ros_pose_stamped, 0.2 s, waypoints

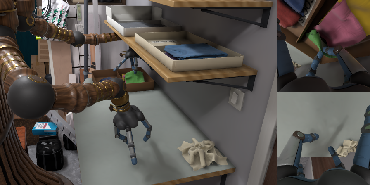R 599 -329 888, 33 6 -94, 91 -27 31, 54, tips 0 -37 179, 146 0 158, 0 37 179, -146 0 158. L 770 537 895, 3 -40 -91, -6 91 -41, 0, tips 0 9 178, 153 0 151, 0 -11 177, -139 0 161. Camera 379 -1275 1552, 21 89 -41, 98 -22 3
right_pose: {position: {x: 0.5988, y: -0.3293, z: 0.8876}, orientation: {x: 0.782, y: 0.600, z: 0.152, w: 0.080}}
right_gripper: {position: 0.0541}
right_thumb: {thumb_x: 0.0000, thumb_y: -0.0370, thumb_z: 0.1790}
right_index: {index_x: 0.1457, index_y: -0.0001, index_z: 0.1576}
right_middle: {middle_x: 0.0003, middle_y: 0.0367, middle_z: 0.1788}
right_ring: {ring_x: -0.1458, ring_y: 0.0000, ring_z: 0.1575}
left_pose: {position: {x: 0.7701, y: 0.5371, z: 0.8949}, orientation: {x: -0.032, y: 0.978, z: -0.207, w: 0.006}}
left_gripper: {position: 0.0000}
left_thumb: {thumb_x: 0.0000, thumb_y: 0.0087, thumb_z: 0.1778}
left_index: {index_x: 0.1528, index_y: 0.0001, index_z: 0.1507}
left_middle: {middle_x: 0.0003, middle_y: -0.0105, middle_z: 0.1775}
left_ring: {ring_x: -0.1389, ring_y: -0.0001, ring_z: 0.1612}

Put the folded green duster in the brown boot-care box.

right_pose: {position: {x: 0.5990, y: -0.3298, z: 0.8873}, orientation: {x: 0.782, y: 0.599, z: 0.153, w: 0.079}}
right_gripper: {position: 0.0539}
right_thumb: {thumb_x: 0.0000, thumb_y: -0.0371, thumb_z: 0.1793}
right_index: {index_x: 0.1466, index_y: -0.0001, index_z: 0.1568}
right_ring: {ring_x: -0.1456, ring_y: 0.0000, ring_z: 0.1573}
left_pose: {position: {x: 0.7687, y: 0.5590, z: 0.8912}, orientation: {x: -0.036, y: 0.981, z: -0.190, w: 0.008}}
left_gripper: {position: 0.0005}
left_thumb: {thumb_x: 0.0000, thumb_y: -0.0174, thumb_z: 0.1583}
left_index: {index_x: 0.1535, index_y: 0.0000, index_z: 0.1502}
left_middle: {middle_x: -0.0001, middle_y: 0.0266, middle_z: 0.1478}
left_ring: {ring_x: -0.1390, ring_y: -0.0001, ring_z: 0.1611}
